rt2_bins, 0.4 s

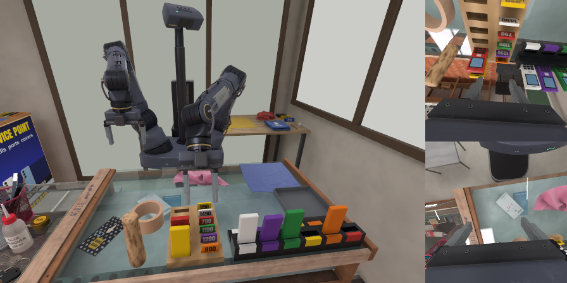R 387 -183 1101, 0 0 -100, 0 100 0, 110. L 699 92 1072, 57 3 -82, -6 100 0, 58. Base. Camera 1100 83 1405, -91 8 -40, 8 100 2

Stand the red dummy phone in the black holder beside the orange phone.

0 128 128 128 128 128 128 0 127 90 114 128 128 128 119 128 128 128
